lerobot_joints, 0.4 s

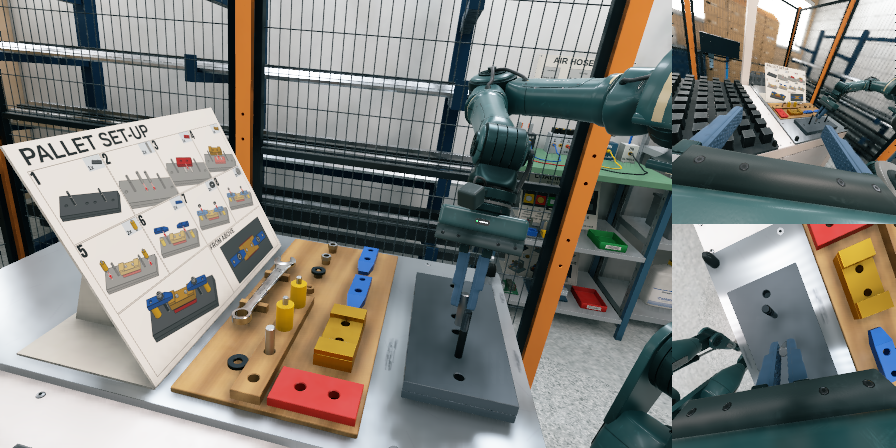R joints 41 86 -58 137 -109 61 12, 340 -275 83, 27 22 -94, 65 -76 1, 10. L joints 18 35 22 103 -66 89 -47, 438 278 287, 31 -95 -7, -95 -31 3, 110. Torso joints 475. Base. Camera 751 78 376, -46 -81 -37, -88 46 8
{"right_j1.pos": 41.2, "right_j2.pos": 86.2, "right_j3.pos": -57.8, "right_j4.pos": 136.8, "right_j5.pos": -108.7, "right_j6.pos": 61.1, "right_j7.pos": 12.0, "right_grip.pos": 9, "left_j1.pos": 17.8, "left_j2.pos": 34.6, "left_j3.pos": 22.2, "left_j4.pos": 103.3, "left_j5.pos": -65.7, "left_j6.pos": 88.8, "left_j7.pos": -47.3, "left_grip.pos": 100, "t1.pos": 475.0, "forward.pos": 0.0, "left.pos": 0.0, "turn_left.pos": 0.0}

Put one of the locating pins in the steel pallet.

{"right_j1.pos": 40.6, "right_j2.pos": 86.2, "right_j3.pos": -58.2, "right_j4.pos": 136.8, "right_j5.pos": -109.6, "right_j6.pos": 60.5, "right_j7.pos": 12.3, "right_grip.pos": 6, "left_j1.pos": 17.8, "left_j2.pos": 34.6, "left_j3.pos": 22.2, "left_j4.pos": 103.3, "left_j5.pos": -65.7, "left_j6.pos": 88.8, "left_j7.pos": -47.3, "left_grip.pos": 100, "t1.pos": 475.0, "forward.pos": 0.0, "left.pos": 0.0, "turn_left.pos": 0.0}
